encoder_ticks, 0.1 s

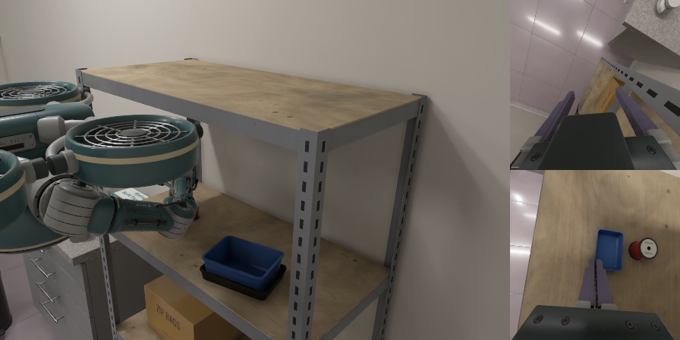R joints 64 8 -70 66 69 -67 139, 423 55 28, 14 44 -89, 99 0 16, 2. L joints 19 76 -32 133 -108 90 -10, 227 277 33, 0 0 -100, 85 52 0, 80. Torso joints 807. Camera -254 -924 699, 68 63 -37, 69 -72 2
2771,2138,1255,2804,2832,1282,3630,2,2259,2917,1684,3564,816,3067,1939,80,807

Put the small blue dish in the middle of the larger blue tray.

2785,2145,1263,2822,2841,1262,3633,0,2259,2916,1684,3563,816,3067,1939,80,807
